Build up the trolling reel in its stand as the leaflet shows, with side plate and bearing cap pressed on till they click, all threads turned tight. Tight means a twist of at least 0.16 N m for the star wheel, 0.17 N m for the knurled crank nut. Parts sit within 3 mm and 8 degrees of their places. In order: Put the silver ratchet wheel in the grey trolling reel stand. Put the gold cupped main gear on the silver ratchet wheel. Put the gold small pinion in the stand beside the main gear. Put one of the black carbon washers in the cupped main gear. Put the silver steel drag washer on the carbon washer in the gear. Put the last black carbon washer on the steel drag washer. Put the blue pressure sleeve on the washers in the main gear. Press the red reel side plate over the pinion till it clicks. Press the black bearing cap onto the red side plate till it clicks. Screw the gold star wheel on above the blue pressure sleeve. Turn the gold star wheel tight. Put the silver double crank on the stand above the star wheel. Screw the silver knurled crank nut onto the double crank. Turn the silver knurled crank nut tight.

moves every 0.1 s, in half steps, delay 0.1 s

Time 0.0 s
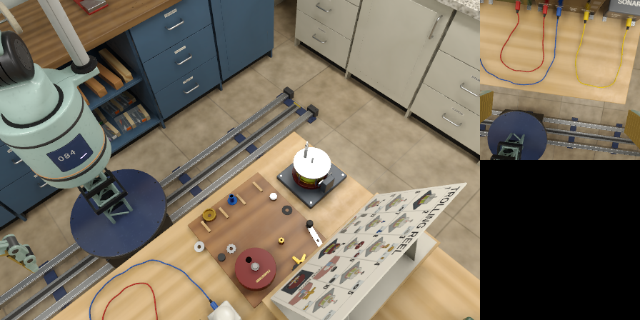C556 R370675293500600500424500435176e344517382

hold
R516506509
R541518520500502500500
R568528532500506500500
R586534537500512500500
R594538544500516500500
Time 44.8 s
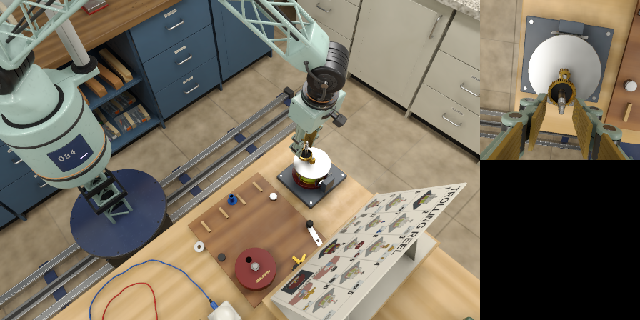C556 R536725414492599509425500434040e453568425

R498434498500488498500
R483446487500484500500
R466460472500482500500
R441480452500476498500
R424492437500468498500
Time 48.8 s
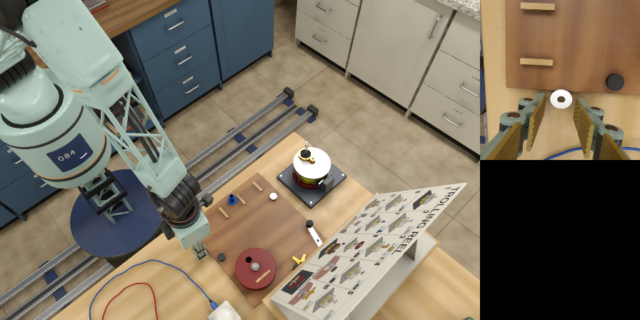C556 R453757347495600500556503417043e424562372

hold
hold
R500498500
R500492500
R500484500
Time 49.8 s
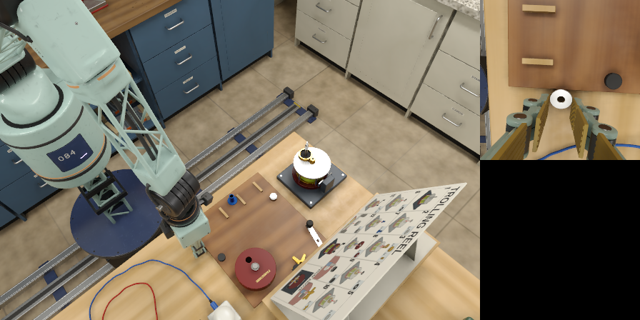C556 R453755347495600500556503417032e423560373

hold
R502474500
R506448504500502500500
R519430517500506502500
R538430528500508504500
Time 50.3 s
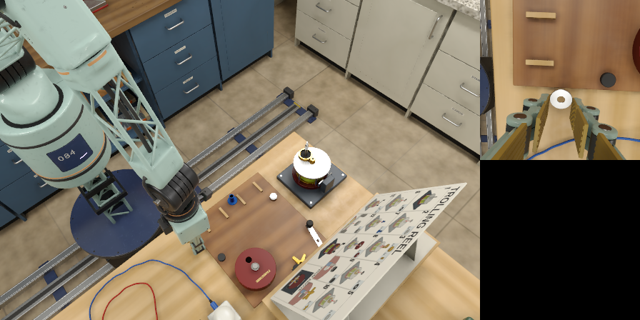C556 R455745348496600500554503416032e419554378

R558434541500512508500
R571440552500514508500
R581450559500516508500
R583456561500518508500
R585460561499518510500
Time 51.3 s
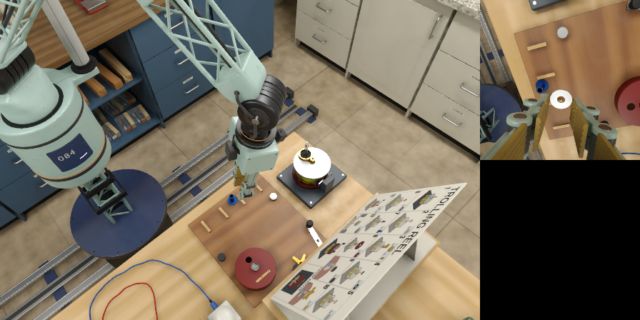C556 R493721377481598499526504404032e433551406

R586476565498518508500
R588476565498518508500
R588480565498518506500
R586482565498516506500
R586484565498514506500
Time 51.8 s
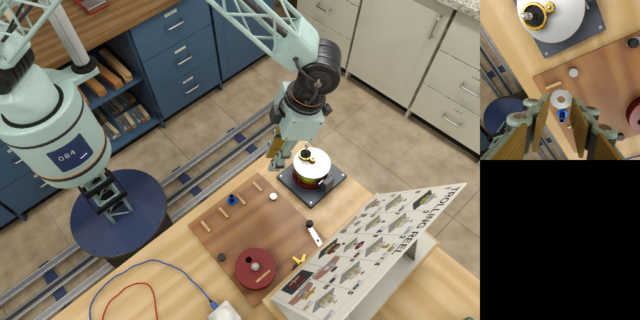C556 R516713395473596499510502400032e446561418

R586488563498512504500
R579492557498508502500
R565498550500506500500
R546510535
R529518520
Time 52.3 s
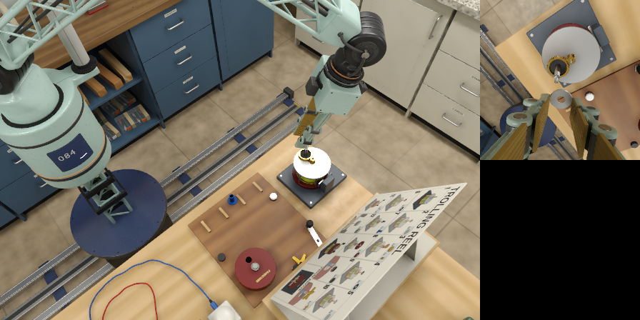C556 R535710410469595499501499400032e458574427

R514520509
R504518502
R500512500
R500508500
hold
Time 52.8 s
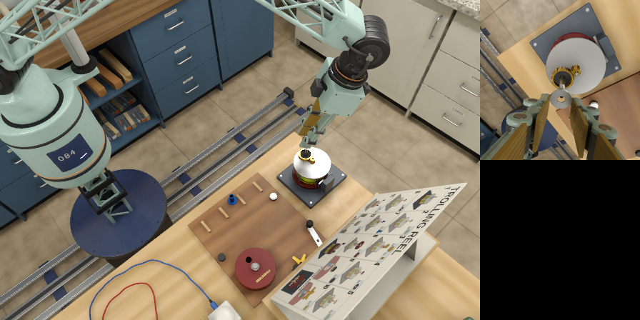C556 R538715412469595500501500400032e461579428

hold
hold
R500504500
R500510500
R500516500
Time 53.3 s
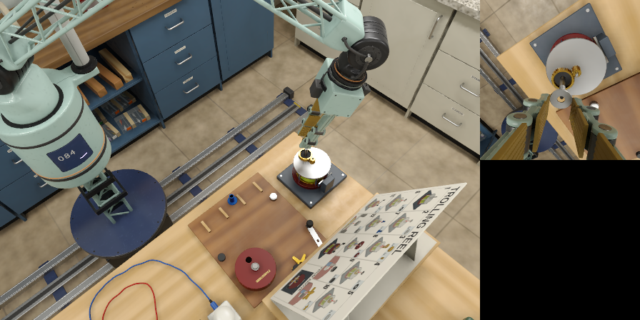C556 R538716412470595500501500400032e461579428

R500520498
R502518498
R502514500
hold
hold
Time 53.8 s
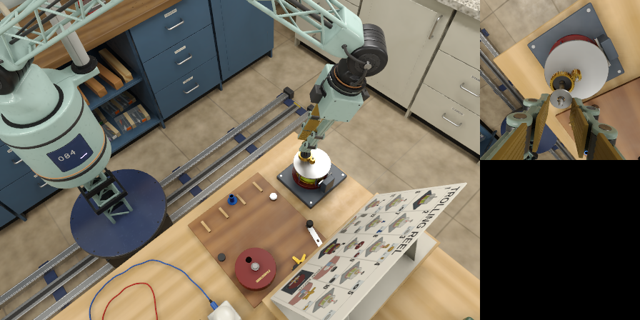C556 R538720412469595500501500400032e462581428

hold
R500500500
R500504500
R500518500
R500536500
R500542500
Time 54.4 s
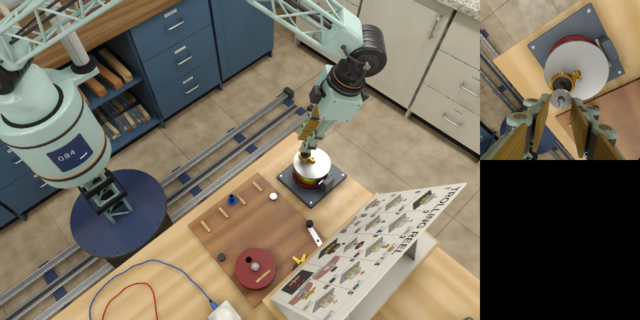C556 R538721412470595500501500400032e463582428

R500538500
R500530500
R500520500
R500508500
hold
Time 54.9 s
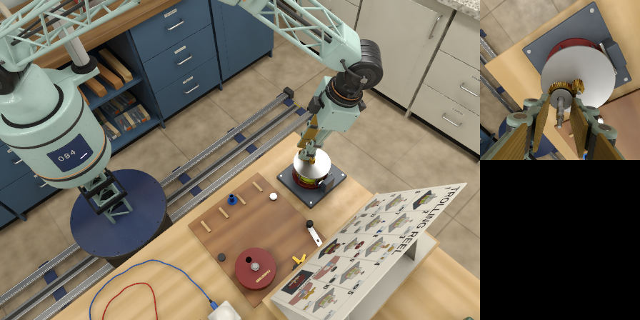C556 R538730412469595500501500400031e465587428

hold
R500500500500500500507
hold
hold
hold
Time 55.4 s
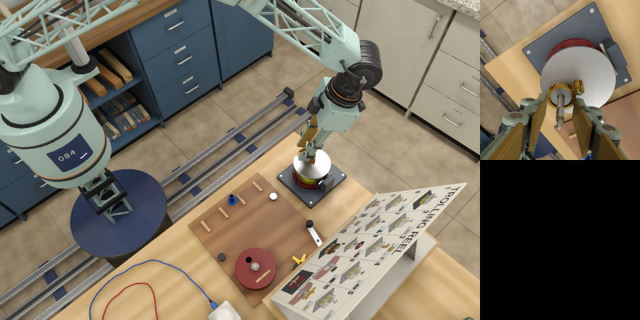C556 R538730412469595500501500400038e465587428

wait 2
R500474500
R498446498498500500500
R494418494490508493500
R491412485483516487500
R482418469479520483500
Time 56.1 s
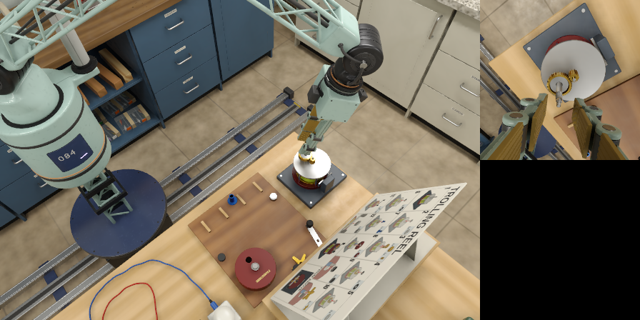C556 R537715410474596495495494400038e458574430

R473438450479522483500
R464464426477528479500
R457484411473532474504
R453502405472534468500
R457516405470534466500
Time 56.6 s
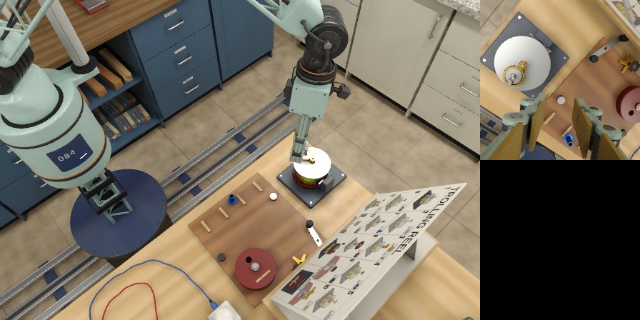C556 R528707390493598479465478409042e441553426

R463524414474532468500
R470526426478526471500
R476528436482522473500
R481526445483520475500
R485528451485518477500
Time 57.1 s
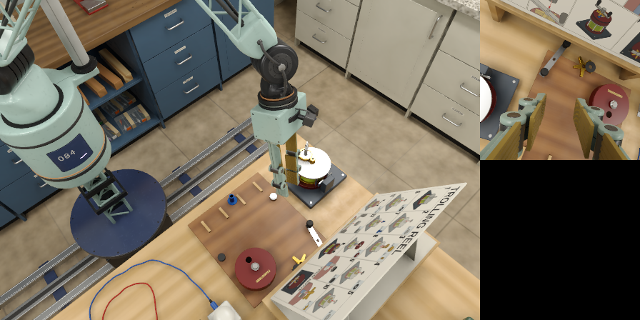C556 R520713372511592463440477424042e435548422

R487528455487518479500
R488528457489516481500
R492528459491514481500
R494528460491512481500
R494528460491512481500
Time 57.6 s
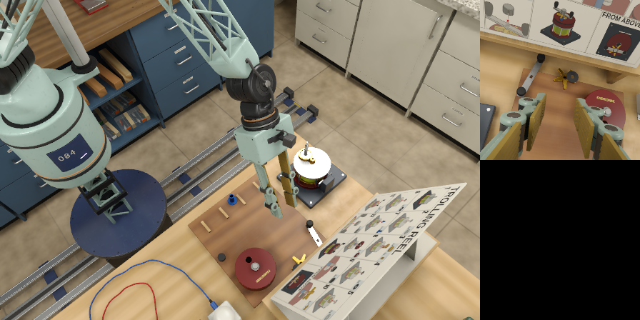C556 R517720360521586453425484436042e435550418

R496534458491512481500
R501538456491512481500
R507544452491512479500
R511550449491512477500
R519560443493508482500
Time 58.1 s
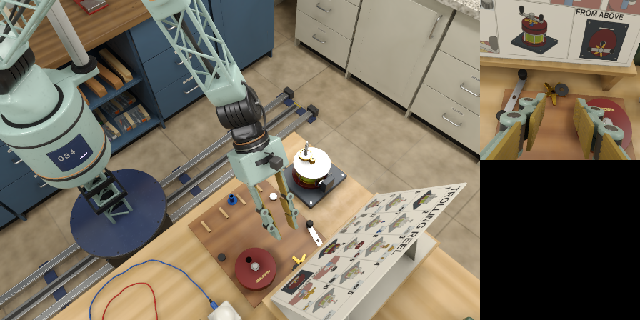C556 R517730348530578445416494446042e441557412

R525566443495504488500
R525560449496502494500
R520548461
R515530475
R511520485
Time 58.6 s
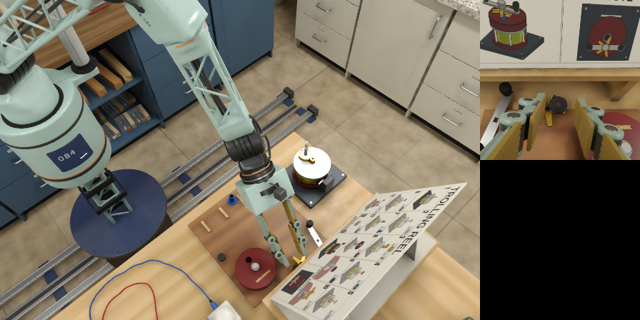C556 R523745335533575443414499449042e450574401

R509510490
R504506494500500498500
hold
hold
hold
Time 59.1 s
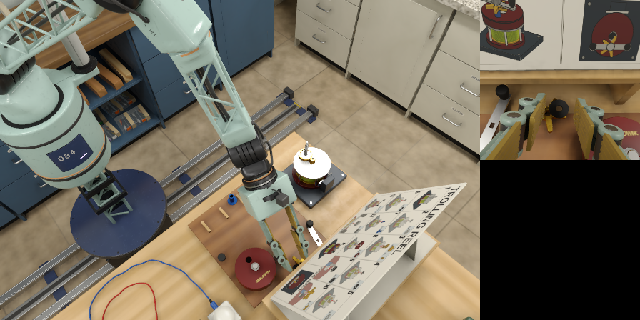C556 R524747334534575442414500449042e451576400

R504508492
R509518482
R511524479
R511520483
R507514488
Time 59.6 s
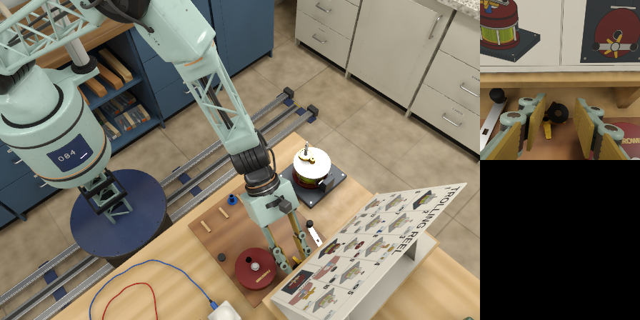C556 R526751330534575442414500449042e453579397

R504510492
hold
hold
hold
R502500500500500500488
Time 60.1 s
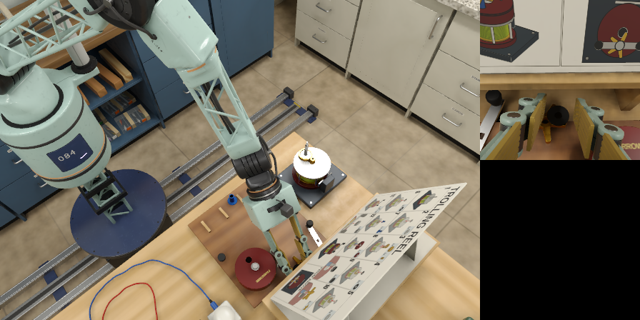C556 R527752329534574442414500449042e454582396

hold
R500500500
hold
hold
R498494504
R495488510
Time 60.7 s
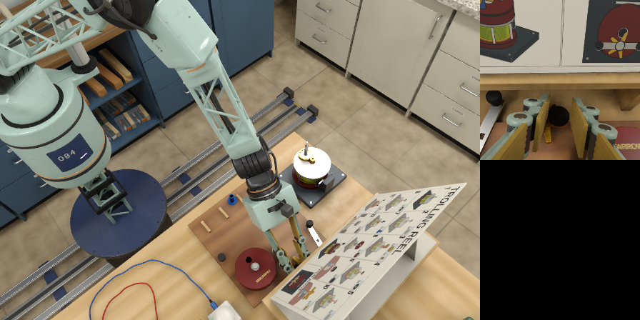C556 R527752329534574442414500449031e454582396

R496490508
hold
hold
hold
R489482513
